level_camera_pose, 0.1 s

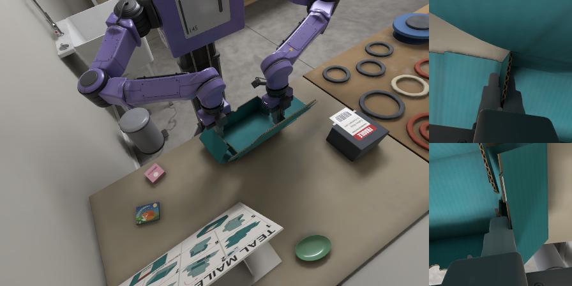R -73 570 423, 0 100 0, -83 0 -55, 0. L 142 613 486, 10 98 -15, -83 0 -55, 7. Base. Camera 653, -13 83 55, 99 15 0
R482643356500600500417500445000 L536653371510598485417500445007 B500500500

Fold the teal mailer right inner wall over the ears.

R482644356500600500417500445000 L535655373520593471417500445000
